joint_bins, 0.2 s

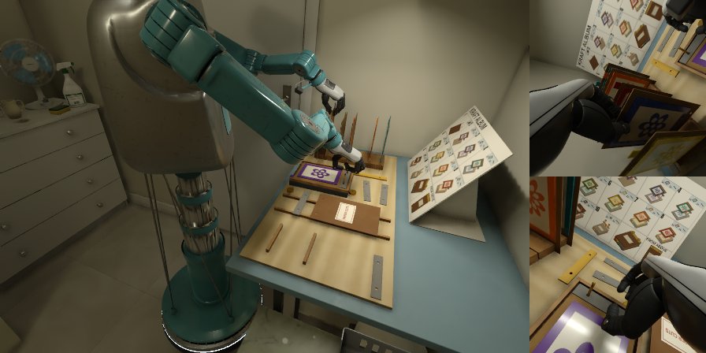R joints 50 18 -77 80 12 -76 110, 533 -87 66, 14 21 -97, 81 -59 -2, 13, tips 17 27 107, 18 67 108, 6 43 74. L joints 60 30 -68 99 26 -71 20, 560 131 214, 27 32 -91, -81 59 -3, 0, tips 17 -40 124, 22 -53 125, 7 -53 125. Torso joints 428. Base. Camera 82 -811 540, 18 83 -52, 98 -21 -1

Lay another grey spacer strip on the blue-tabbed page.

128 148 130 152 133 120 124 36 128 128 128 128 128 128 128 128 128 132 115 126 144 124 101 141 0 128 128 128 128 128 128 128 128 128 128 128 128 128
